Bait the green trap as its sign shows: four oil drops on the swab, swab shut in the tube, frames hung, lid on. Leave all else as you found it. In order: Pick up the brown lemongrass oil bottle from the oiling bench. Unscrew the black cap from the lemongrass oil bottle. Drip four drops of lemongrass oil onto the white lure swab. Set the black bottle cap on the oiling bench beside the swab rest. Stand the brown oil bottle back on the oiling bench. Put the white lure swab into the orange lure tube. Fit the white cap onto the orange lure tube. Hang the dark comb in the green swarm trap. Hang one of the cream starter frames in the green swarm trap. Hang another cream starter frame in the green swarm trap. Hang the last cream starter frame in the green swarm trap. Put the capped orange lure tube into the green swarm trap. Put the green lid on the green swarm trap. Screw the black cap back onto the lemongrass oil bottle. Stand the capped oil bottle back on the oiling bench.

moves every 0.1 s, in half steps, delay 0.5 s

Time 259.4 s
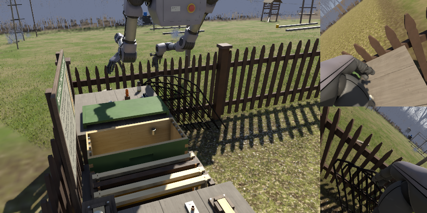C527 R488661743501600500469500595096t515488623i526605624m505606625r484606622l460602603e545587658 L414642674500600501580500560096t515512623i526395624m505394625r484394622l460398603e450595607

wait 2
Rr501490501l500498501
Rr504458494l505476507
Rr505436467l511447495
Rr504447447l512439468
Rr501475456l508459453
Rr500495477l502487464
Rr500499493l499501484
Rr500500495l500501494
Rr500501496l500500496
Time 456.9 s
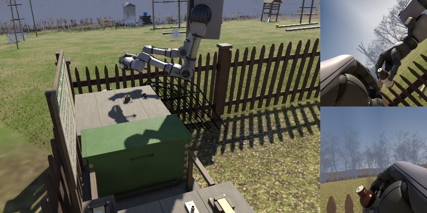C527 R422637702447546429424437516026t515526624i522567625m505567625r488543555l472540551e544618718 L435634673451568555528572436014t515467624i522440624m505437625r488457556l472460551e543625618

R460488507524516525500 L466478531533488496500
R469490505519514520500 L464482534536490494500
R485496503 L461492538534494494500
L461504540523498496500
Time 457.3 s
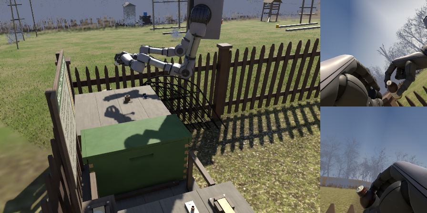C527 R412634704431545443440421511026t515526624i522567625m505567625r488543555l472540551e538615720 L428627679443554563535584459014t515467624i522440624m505437625r488457556l472460551e542624623

L462514540t503474490i499512496m500516493
L474516532500500500500
L489510514t503470487i499514495m500518491
L500504502498500500500t503471488i499513495m500517492
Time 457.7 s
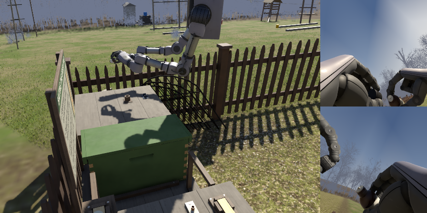C527 R406632705421542456451413505026t515526624i522567625m505567625r488543555l472540551e533612722 L420623686441539570541590484014t515467624i522440624m505437625r488457556l472460551e536622627

L500500498t503475490i499511496m500515493
hold
hold
R498498498502502500500 L503506507507498507500
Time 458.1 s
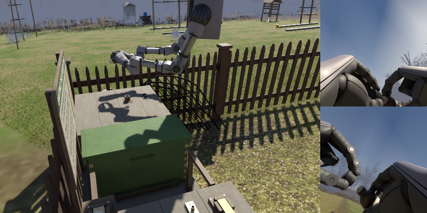C527 R406632706421542456451413505026t515526624i522567625m505567625r488543555l472540551e533612722 L415625693441537572542590488014t515468624i522440625m505437625r488457556l472460551e528619629

R498498498506502503500 L505512509512494514500
R498500498506504503500 L501512506515492517500t503474489m500516492
R498500500506504503500 L501512508517492517500
L497512508517492519500t503470487i499514495m500518491
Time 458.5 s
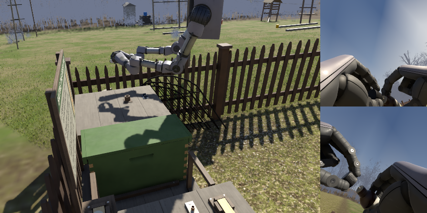C527 R406632706421542455451413505026t515526624i522567625m505567625r488543555l472540551e533612722 L415625693441538571542590487014t515468624i522440625m505437625r488457556l472460551e528619629

L495510505517492519500t504467485i499516494m500519491
L493506503t503474489i499512495m500516492
L495504503t503476490i499511496m500515493
R500500498 L497502504502500500500
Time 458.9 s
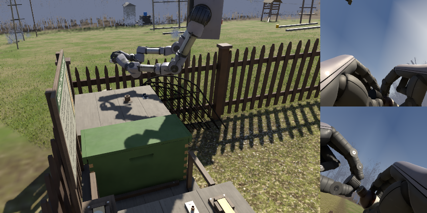C527 R405632705419542459453412503026t515526624i522567625m505567625r488543555l472540551e533612721 L415628695434523571532595499014t515468624i522440625m505437625r488457556l472460551e523618626

L497500504i499510496
L495496503
L495494503
L498496502498502498500
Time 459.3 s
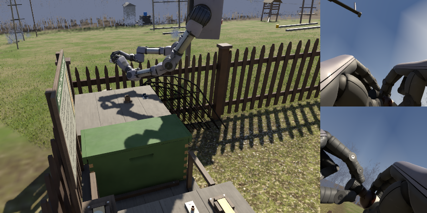C527 R405632705419542459453412503026t515526624i522567625m505567625r488543555l472540551e533612721 L414629696429512570524597507014t515468624i522440625m505438625r488457556l472460551e515614627

L498496502495502495500
L499496504488504490500
L499494506481508480500
L495496505478508478500t502474490i499512496m500516493
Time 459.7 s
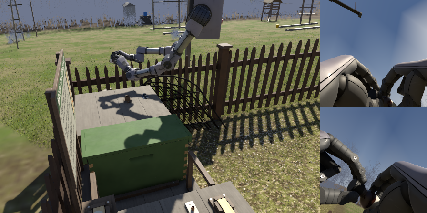C527 R405632705419542459453412503026t515526624i522567625m505567625r488543555l472540551e533612721 L413628696429511570523597508014t516468624i522440624m505438625r488457556l472460551e514613628

L494498501479504480500t503470487i499513495m500517491
L494498499488502488500t503467485i499515494m500519490
Lt504465484i499516494m500520490
L500500500t503468486i499514495m500519491
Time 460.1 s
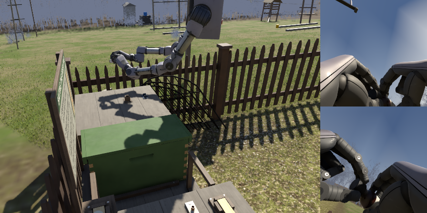C527 R405632705419542459453412503026t515526624i522567625m505567625r488543555l472540551e533612721 L413628697435526571534594496014t516468624i522440624m505437625r488457556l472460551e520616627

Lt503476491i499510497m500515493
hold
Li499510496
L498500500500502498500
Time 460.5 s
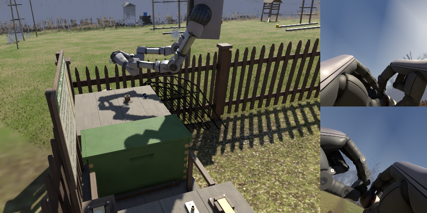C527 R405632705419542459453412503026t515526624i522567625m505567625r488543555l472540551e533612721 L412628697438536570540591489014t515467624i522440624m505438625r488457556l472460551e524617630

L496502501499504496500
L496502501499504496500
R500498500502500498500 L498500502495504503500t503473489i499511496m500516492
R498496498510494490500 L500502502477516526500t502475490i499510496m500515493
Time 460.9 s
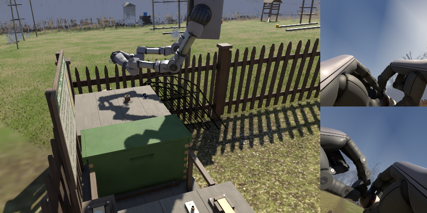C527 R405632705419542459453412503026t515526624i522567625m505567625r488543555l472540551e533612721 L412628697438536570540591489014t515468624i522440625m505437625r488457556l472460551e524617630

R496496497516488480500 L500502500456528551500
R494492497521486475500 L496502497446534566500t503471488i499512496m500516493
R496492499523486474500 L496502499441538569500t503468486i499514495m500518492
R496494499523486472500 L498504500439540570500t504465483i499515494m500519490
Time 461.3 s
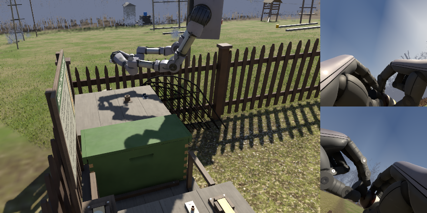C527 R405632705419543460452412502026t516526624i522567625m505567625r488543555l472540551e533612721 L412628698440538571541590486014t515468624i522440624m505438625r488457556l472460551e523617630

R496494499523486472500 L496502499439538569500
R496494499525486472500 L496502497439540570500
R496494499525486472500 L496502497439538570500
R494496499525486472500 L496500499439538570500
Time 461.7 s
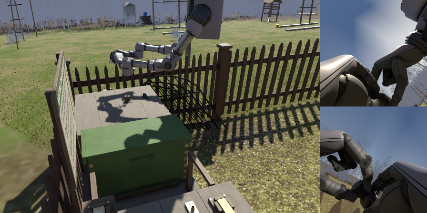C527 R405632705434563460438424483026t515526624i522567625m505567625r488543555l472540551e531611717 L412629697440537571486582445014t515468624i522440625m505438625r488457556l472460551e511612625

R494496499523486472500 L496500499439538569500
R494494497523486472500 L496498499439538569500
R496496497523486474500 L496498499440536567500t503470487i499513495m500517492
R498498498515490482500 L498500500458524545500t501487496i500506498m500507497
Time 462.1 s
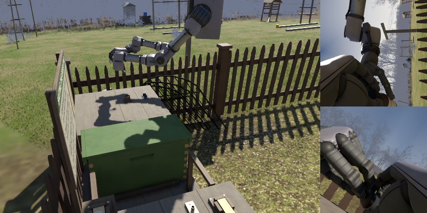C527 R405631705453582467426443464026t516526624i522567625m505567625r488543555l472540551e524606715 L411629697440537571436531430014t516467624i522440625m505438625r488457556l472460551e500603626

Lt500501500i500499500m500500501
Rt503537485m500481491 Lm500499500
L500500500503498496500i500499500
R500498500500502502500 L498498502505498495500t500500499m500499500
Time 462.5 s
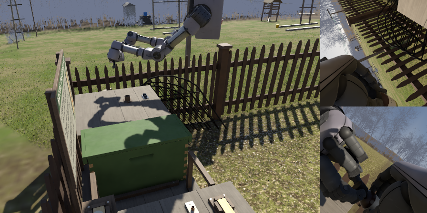C527 R404631705473594478422465448026t516526624i522567625m505567625r488543555l472540551e515596714 L411629697441537571420467450014t516468624i522440624m505438625r488457556l472460551e497598634

R500498500497502504500 L498500500508496491500t500501500i500498500m500498500
R502500502490506510500 L500500500523484472500t500507500i501494500m500494500r500501502l500501502
R503502505482510521500 L502500502544472449500i501492500m500493499r500501505l501502505
R508506503479514525500 L502500500556466437500t500505501i501494501m500496500r500501505l501503505
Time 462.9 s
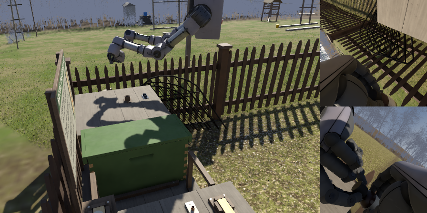C527 R405631705475594478422467447026t515526624i522567625m505567625r488543555l472540551e513594714 L411629697441538571420464452018t515470624i522438625m505436625r488457556l472460551e498597636

R506504501477514526500 L502500500558464433500t500501500i500498500m500500501r500501505l500502505
R504502503477514528500 L502498500561464431500m500502500r500501505l500501504
R505504505477514528500 L502498502561464431500t500499500r500501505l500500503
R506504501477514526500 L502500502558464433500
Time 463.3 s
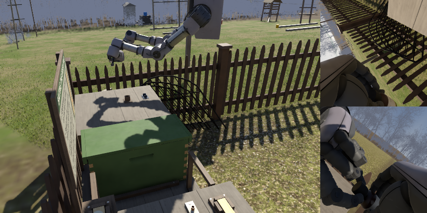C527 R404631705466590473423457454026t515526624i522567625m505567625r488543555l472540551e517599714 L410629697441538571421491439028t515475624i522433625m505431625r488458558l472461553e497598632

R504504501477514526500 L502500500559462431500l500500501
R504504501477514526500t505537484 L502500500561462431500
R504506501477514526500 L502498502560462433500
R504506501477514526500 L502498502558462433500
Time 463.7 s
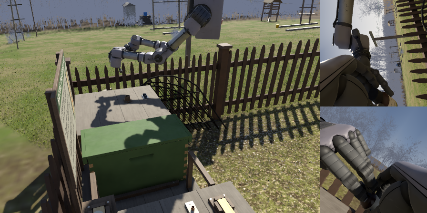C527 R405631705446576464430435470026t514526624i522567625m505567625r488543555l472540551e526607715 L411628697441538571451553431030t515476624i522431625m505431625r489459564l473463558e501604626

R504504501477512524500 L502498502554466436500
R502500500485508518500 L500498502538476456500
R500498502492504509500 L500498500520486481500
hold
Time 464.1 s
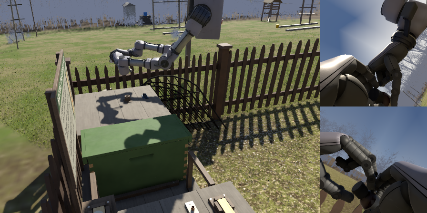C527 R405632705428557460442419490026t515526624i522567625m505567625r488543555l472540551e532612717 L411628697441538571507590458030t515476624i522431625m505431625r489460566l473463559e512613626

hold
hold
hold
R498498500498500500500 L500500500498502500500t500498500i500501500m500501500
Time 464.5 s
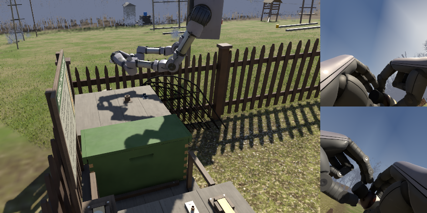C527 R405632705419543460452412502026t515526624i522567625m505567625r488543555l472540551e533612721 L411628698441537572542590488030t515476624i522431625m505431625r489460566l473463559e522616630

Lt500495500i500503500m500504500
R500498498498500500500 L500500500498500502500
Lt500495500i500503500m500504500
Lt500496500i500503500m500504500
L500498500500502502500t500501500i500503501m500504501
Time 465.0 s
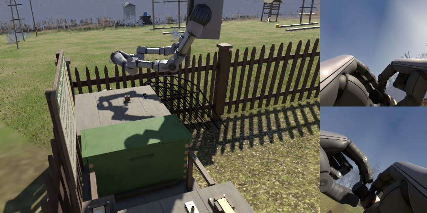C527 R405632705419542459453412503026t515526624i522567625m505567625r488543555l472540551e533612721 L411628698441537571542590488029t515476624i522431625m505431625r489460566l473463559e522617630

Rt506537484 L500498500498502502500i500503501m500504501
R498498500503498496500 L500500500495504507500i500504500m500499500
R498498500510494490500 L500502500477514526500i499506500
R496494497518490481500 L500502500457526549500
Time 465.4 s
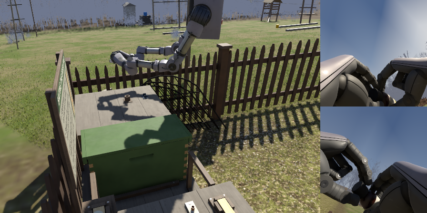C527 R405632705419542459452412504026t515526624i522567625m505567625r488543555l472540551e533612721 L411628697441538571541590487021t515471624i522434625m505435625r489460566l473463559e522617630

R494492497521488475500 L498500500444534563500t501487497i499507498m500508498r500500499l500500499
R494494501523486474500 L498500500442538567500t502473490i499512494m500516494r500500497l500500498
R495496503523486474500 L500502500441538569500t504462482i499518491m500521490l500500497
R495496503525488472500 L500500500441538571500r500500497
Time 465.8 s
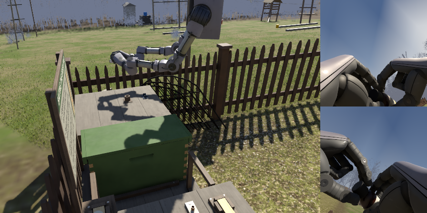C527 R405632705422546459449414500026t516526624i522566625m505567625r488543555l472540551e533612720 L411628698441538571532592478020t515472624i522438626m505436626r489460566l473463559e519616628

R496498501525488472500 L498500498441538569500t503465484i499515494m500521490r500500497l500500498
R496500499525486472500 L498500498439538570500t502468485i499511495m500522489l500500498
R496498499523486472500t501536485 L498498500439538569500i499509496m500523488r500500497l500500498
R496498499523486472500 L500498502439538569500r500499497l500500498
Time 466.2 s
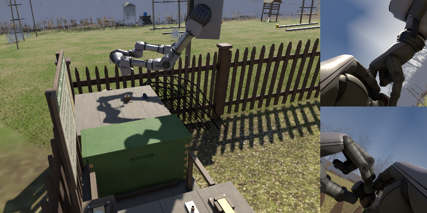C527 R405631704434564459437424483026t517526624i522567625m505566624r488543555l472540551e529610715 L411628698440538571484581443013t516469624i521443624m505438625r489459564l473463558e507609625

R494498497525484472500 L498496502439538569500
R494500497525486474500 L498496500442536565500t501472487i499507497m500520490r500500498l500500498
R496500497515490482500 L500498500460524544500t500488496i500503499m500509497r500501500l500500499
Lt500501500i500499500m500500501r500501501l500500501
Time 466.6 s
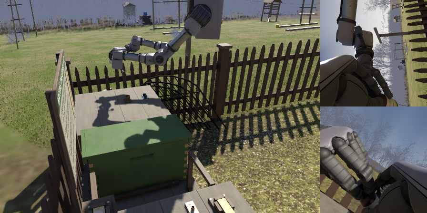C527 R405631705453582467426443465026t518526624i522567625m505566624r488543555l472540551e522604714 L411629697440537571436530430008t517465623i521447623m505437626r489459561l473463555e499601628

R500502500502500500500 Lm500499500r500500502
L502500500503498496500
R498502498500502502500 L502500500505496495500t500499500i500499500m500499499
R498502500497502504500 L500498500508494491500t500501499i500498500m500498499
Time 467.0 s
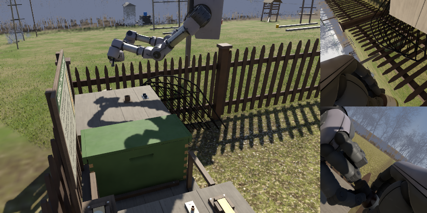C527 R405631705474594477421465450026t516526624i522566625m505566625r488543555l472540551e513595714 L410629697441537571420466451008t517466623i521447623m505438626r488459558l473463553e498597636

R502502500490506512500 L502498502523484472500t499505499i501492500m500495499r500500501l500500501
R504502503482512521500 L502498502544472449500t498507500i501486502m500495500r500501504l500500503
R506506501477514524500 L502502498556466435500t498508501i501484502m500496500r500501505l500500504
R506504501477514526500 L502502498558464433500t498505501i501490502
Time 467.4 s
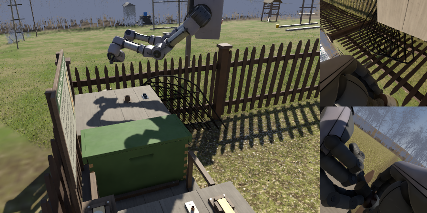C527 R405631705475594478421467449026t516526624i522566625m505566625r488543555l472540551e514595714 L411629697441538571420464452013t517469624i521446623m505436626r488459560l473463554e498597636

R504502503477514528500 L500500500561462431500t499501501i500498501r500500503l500500502
R506504503479514527500 L500500500558464433500i500502500
R504504503477514526500 L500500500558464433500t500498500l500500501
R504502501477514528500 L500500500560462433500
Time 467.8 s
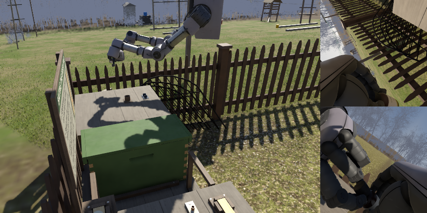C527 R405631705464589472422454457026t516526624i522567625m505567625r488543555l472540551e520601714 L411629698440538571423498436026t516474623i522435624m505431626r489460562l473463556e498600631

R504504503477514528500 L502500500561462431500
R506506501477514526500 L502500500559464431500
R504504501477514524500 L500500500556464435500
R502504500479512525500 L500500500553464438500
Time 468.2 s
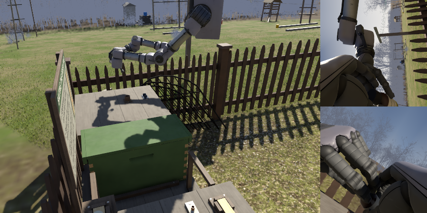C527 R405631705444574463430434474026t516526624i522567625m505567625r488543555l472540551e528609715 L411628698441539571457559432032t515477625i523430625m505430626r489460566l473463559e504606625

R502502500484508520500 L500500500541474454500
R501498504492504509500 L500500500518488481500
hold
R498496498
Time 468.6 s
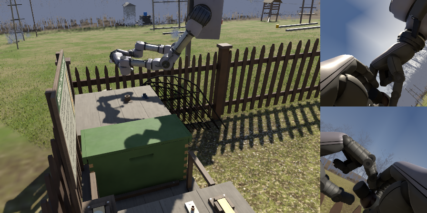C527 R405632705426554459443418493026t516526624i522567625m505567625r488543555l472540551e533612718 L411628698442538572513591462030t515476624i522431625m505430626r489460566l473463559e516614627

Rt502537485
hold
hold
hold
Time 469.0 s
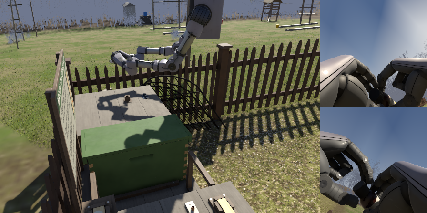C527 R405632705419542459452412504026t516526624i522567625m505567625r488543555l472540551e533612721 L411628698441538572542590487030t515476624i522431625m505430626r489460566l473463559e522616630

R498500498
hold
hold
hold
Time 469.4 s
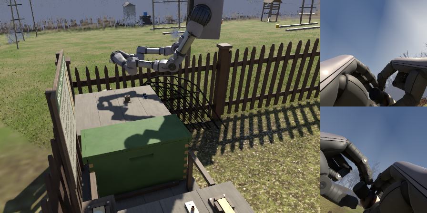C527 R405631705419542459452412504026t514526624i522566625m505567625r488543555l472540551e533612721 L411628698441538571542590487030t515476624i522431625m505430626r489460566l473463559e522617630

R500500498501508496500t506537485 Lt500498500i500501500m500503500
R502500498499514492500 L500500500502498500500t500495500i500504500m500506500
R502500498499510494500 L500500498500498502500
R500500500500504498500 Lt500495500i500504500m500506500
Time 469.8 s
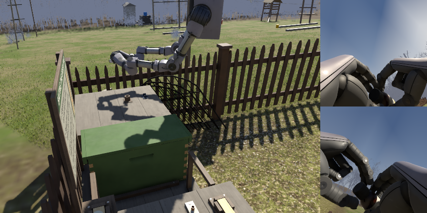C527 R405631705419542459452412504026t513525624i522566625m505567625r488543555l472540551e532612721 L411628698441538571542590487030t515476624i522431625m505430626r489460566l473463559e522617630

L500498502t500496500i500505500m500506500
Lt500496500m500501499
L500500500500502502500t500501500i500505500m500500499
R500500500502500498500 L500500500495504505500t501492498i500503499m500506498
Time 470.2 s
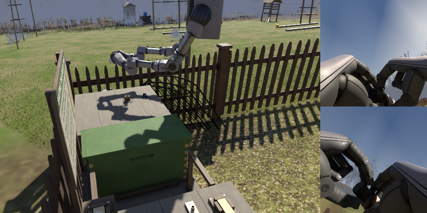C527 R405632704418545464449414507026t515525624i522566625m505567625r488543555l472540551e535614717 L411628697440538571542590487023t515472624i522434625m505435626r489460566l473463559e522617630

R498498500510494490500 L500500500477514524500t502479493i499509497m500513496r500500498l500500498
R498496498515490482500 L500502500461524546500t503475491i499510496m500513495r500500497
R494494499518488477500 L498500500451530558500t503474490i499511496m500513494l500500497
R494494499521488473500 L498500500446534564500t503471488i499513495m500515493r500500497
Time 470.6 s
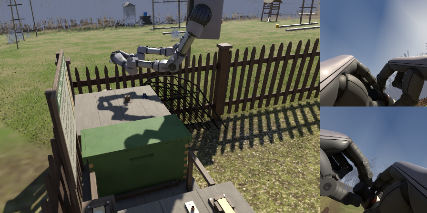C527 R405632705418545464450414507026t515525624i522566625m505567625r488543555l472540551e535614717 L411628698440537571541590487019t515471625i522437626m505436626r489460566l473463559e522617630

R496494501523488474500 L500500502444538565500t503468486i499515494m500517492r500500497l500500498
R496496499525486474500 L500500500442538567500l500500498
R496496499525486472500 L500500500439538569500t503467485i499516494m500518491r500500497l500500498
R494498499523486472500 L500502500442538567500l500500498
